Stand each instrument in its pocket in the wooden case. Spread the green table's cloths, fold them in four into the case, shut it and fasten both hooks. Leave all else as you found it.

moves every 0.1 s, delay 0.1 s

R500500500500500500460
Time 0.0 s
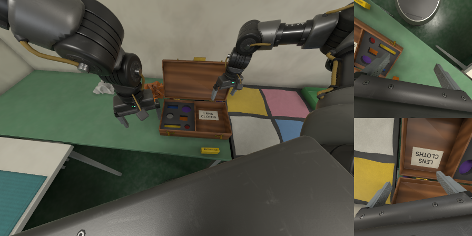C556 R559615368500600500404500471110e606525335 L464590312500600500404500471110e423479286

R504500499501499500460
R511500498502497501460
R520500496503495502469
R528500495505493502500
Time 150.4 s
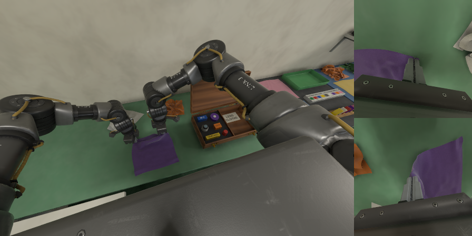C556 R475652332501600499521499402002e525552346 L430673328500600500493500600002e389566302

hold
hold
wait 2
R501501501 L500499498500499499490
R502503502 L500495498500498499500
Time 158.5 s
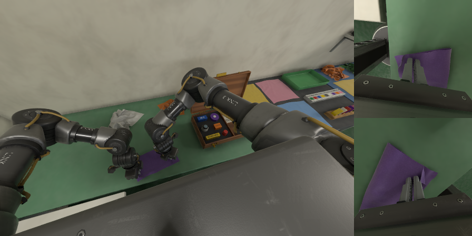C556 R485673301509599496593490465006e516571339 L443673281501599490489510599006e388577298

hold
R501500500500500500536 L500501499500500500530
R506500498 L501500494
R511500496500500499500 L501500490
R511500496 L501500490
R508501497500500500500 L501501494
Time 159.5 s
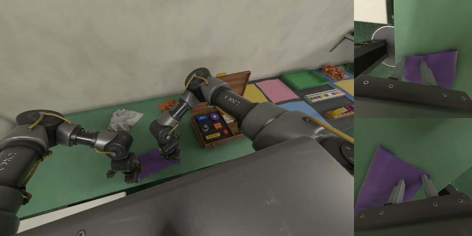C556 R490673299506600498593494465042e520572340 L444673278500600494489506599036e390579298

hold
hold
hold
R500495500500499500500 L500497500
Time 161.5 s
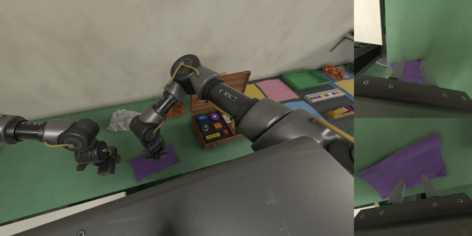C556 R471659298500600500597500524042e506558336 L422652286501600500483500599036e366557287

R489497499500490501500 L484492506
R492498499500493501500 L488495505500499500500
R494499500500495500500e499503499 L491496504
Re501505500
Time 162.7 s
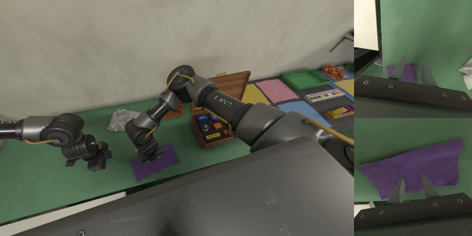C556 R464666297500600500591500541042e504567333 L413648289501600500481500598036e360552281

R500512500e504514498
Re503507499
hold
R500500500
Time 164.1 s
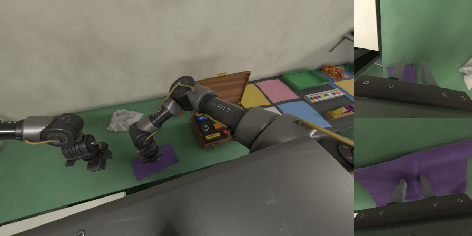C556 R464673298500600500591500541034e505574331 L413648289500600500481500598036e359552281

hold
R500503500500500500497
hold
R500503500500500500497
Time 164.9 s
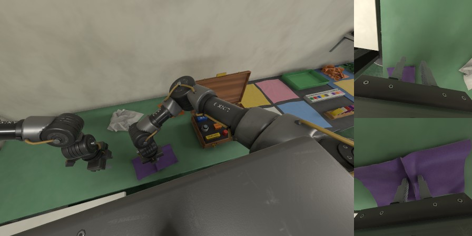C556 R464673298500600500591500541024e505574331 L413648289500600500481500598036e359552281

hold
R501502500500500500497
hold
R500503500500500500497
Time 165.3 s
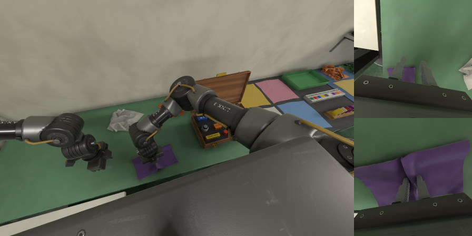C556 R464673298500600500591500541019e505574331 L413648289500600500481500598036e359552281

hold
R500503500500500500497
hold
R501503500500500500497
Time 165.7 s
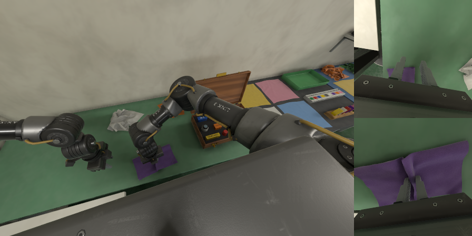C556 R464673298500600500591500541015e505574331 L413648289500600500481500598036e359552281

hold
R501503500500500500497
hold
R500503500500500500497
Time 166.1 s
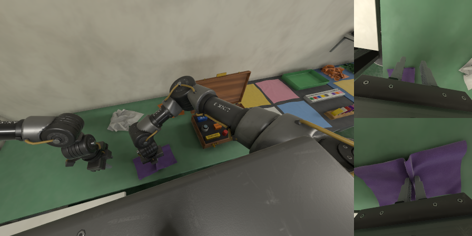C556 R464673298500600500591500541011e505574331 L413648289500600500481500598036e359552281

hold
hold
R501503500
R501503500500500500497
hold
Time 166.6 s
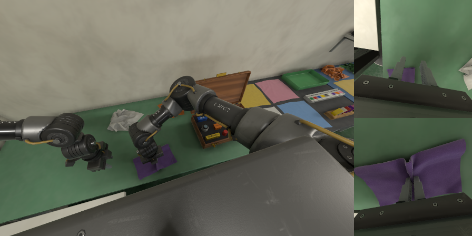C556 R464673298500600500591500541008e505574331 L413648289500600500481500598036e359552281

hold
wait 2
R500497500
R501493500
R501487501
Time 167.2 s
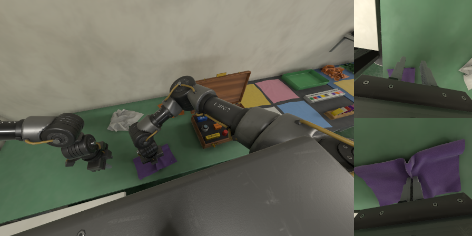C556 R464672297500600500591500541003e505574332 L413648289500600500481500598036e359552281

R500481501
R500476500
R500472500500500499500
R500470500
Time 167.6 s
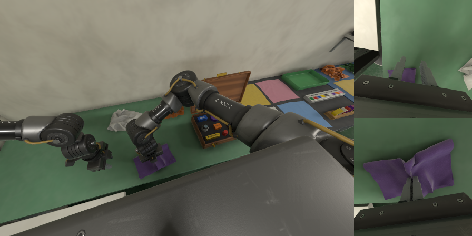C556 R464665298500600500591500541003e505569333 L413648289500600500481500598036e359552280

R501470500
R503471501e501473506
R505471502e501465506
R508472504499501500500e502466505
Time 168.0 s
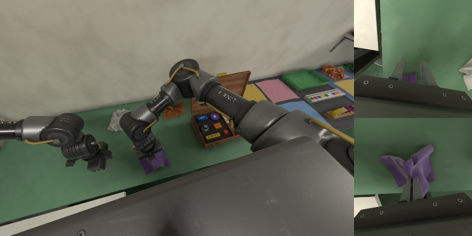C556 R465652298500600500591500541003e505559335 L413648289501600500481500598036e360552280

R511474506
R514475507500501499500
R516476509500501499500
R517477509500501500500e515469508
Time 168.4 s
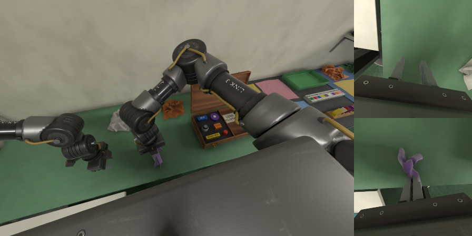C556 R469641300500600500592500540003e508547338 L413649289501600500481500598036e360552280

R517478508500501500500e514466506
R515480507
R513484506499501500500
R510488506
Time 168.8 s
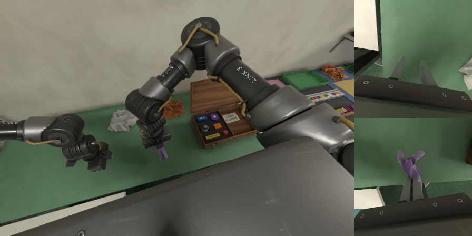C556 R476632304500600500592500538003e514536341 L413649289501600500481500598036e359552281

R507492505
R504495502500500499500
hold
hold
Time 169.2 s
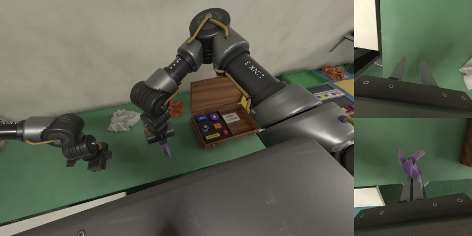C556 R479629305500600500593500538003e518532343 L413649289500600500481500598036e359552280

hold
hold
hold
hold
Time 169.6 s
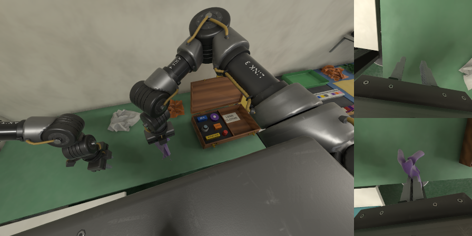C556 R479628305501600500593500538003e518532343 L413649289501600500481500598036e360552280

hold
R501500500
R506499504
R512497508500501500500
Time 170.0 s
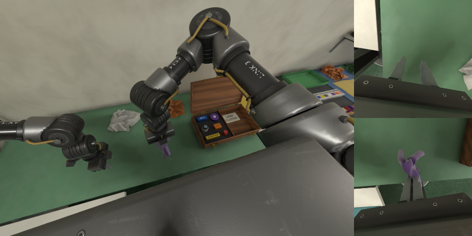C556 R479628306501600500593500538003e519532343 L413649289501600500481500598036e360552280

R520495514
R527494519500501500500
R535493523500501500500
R539491526500502500500
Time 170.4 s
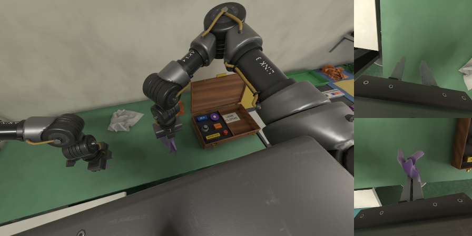C556 R489626312500600500593500537003e528531346 L413649289501600500481500598036e360552280

R542491527
R542491527500501500500e556490504
R543493525501501500500e556491501
R544495523501502500500e558494499
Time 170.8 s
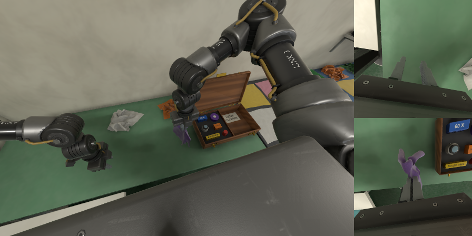C556 R506622323500600500594500535003e551526349 L413648289501600500481500598036e359552280

R547497520500502500500e558498495
R548498519500502500500
R548499518
R547500517500502499500
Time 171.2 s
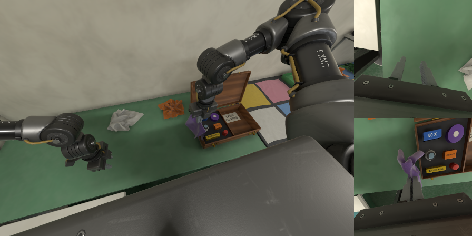C556 R526621332499600500595501532003e576525347 L413648289501600500481500598036e359552280

R548500517500502499500
R547499518500502500500e551504478
R547499517500502500500e550502475
R548500517
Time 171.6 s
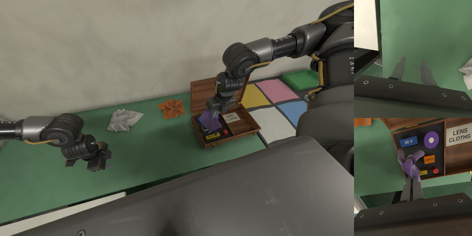C556 R546621339500600500595500530003e599528339 L413648289501600500481500598036e359552280

R548500517500502499500
R547499517
R548500516
R548500515
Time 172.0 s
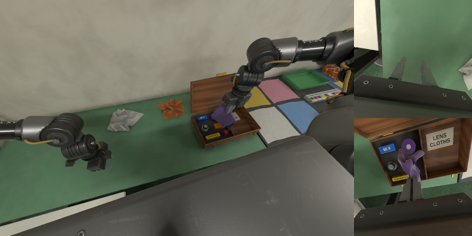C556 R566620346500600500596500528003e617530328 L413648289501600500481500598036e359552280

R549500515e528506473
R548500516e523507476
R548500516e521507477
R548501516e517507480
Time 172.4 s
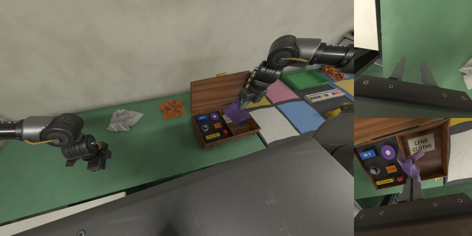C556 R587621353500600500596500528003e629534316 L413648289501600500481500598036e359552280

R548500516e514507483
R548500515e511507486
R547502515e507503490
R548504516
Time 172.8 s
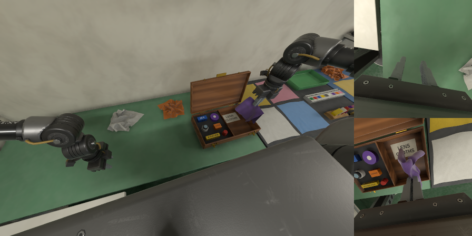C556 R607621359500600499596501528003e635538309 L413649289501600500481500598036e359552280

R546507516
R545512515
R538517512
R528519509
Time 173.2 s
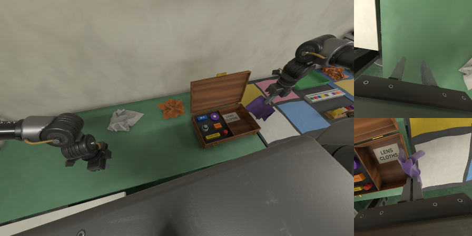C556 R627625365500600499596501528003e636539308 L413648289500600500481500598036e359552280

R513519506
R501516502
R497510500
R498503500501500500500
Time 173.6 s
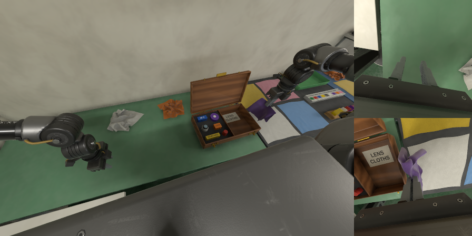C556 R632633366500600499596500528003e635541310 L413648289500600500481500598036e359552280

hold
hold
R500500500
hold
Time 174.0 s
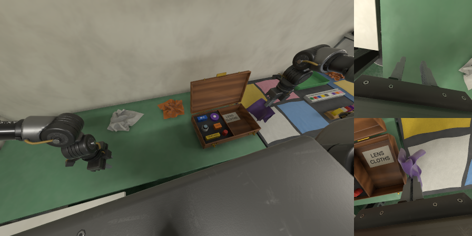C556 R631633366500600500596500528003e635541310 L413648289500600500481500598036e359552280

hold
hold
hold
hold
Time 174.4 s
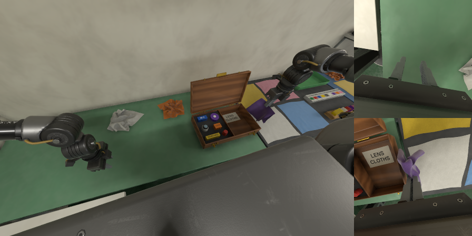C556 R631633366500600500596500528003e635541310 L413648289500600500481500598036e359552280

hold
hold
hold
hold
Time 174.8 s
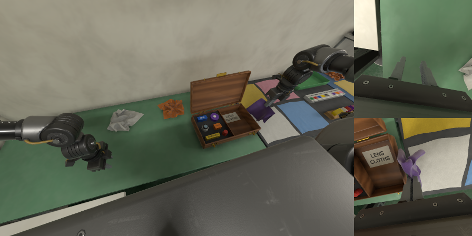C556 R631633366500600500596500528003e635541310 L413648289500600500481500598036e359552280

hold
hold
hold
hold
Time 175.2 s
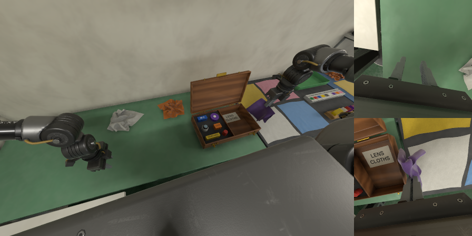C556 R631633366500600500596500528003e635541310 L413648289500600500481500598036e359552280

hold
hold
hold
hold
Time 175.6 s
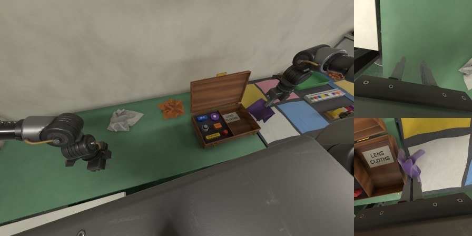C556 R631633366500600500596500528003e635541310 L413648289500600500481500598036e359552280

hold
R497500499
R493501498
R488502496
R485503495
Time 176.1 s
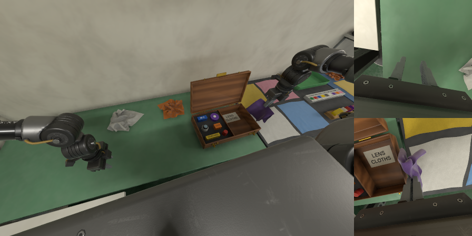C556 R629633366500600500596500528003e635541309 L413648289500600500481500598036e359552280

R482503494
R479504494
R478507494
R478509494
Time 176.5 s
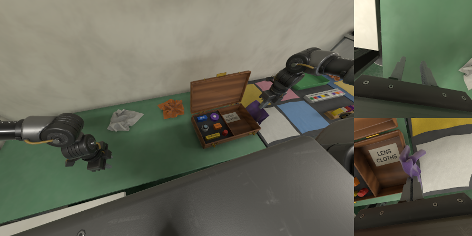C556 R622635363500600500596500528003e635542309 L413648289500600500481500598036e359552280

R479511494
R480512493
R481513494
R482515494
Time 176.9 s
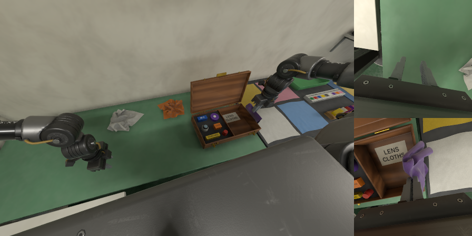C556 R613640361500600500596500528003e634543311 L413648289500600500481500598036e359552280

R483516495
R484517495
R484517495
R484517495
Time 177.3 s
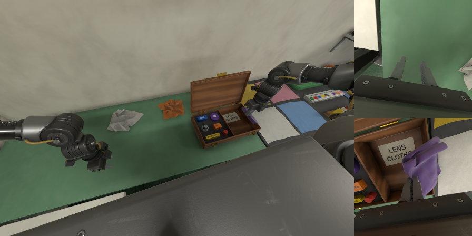C556 R606647359500600500596500528003e632545314 L413648289500600500481500598036e359552280

R485517496
R485517495e494512507
R484517495e495514505
R484518495
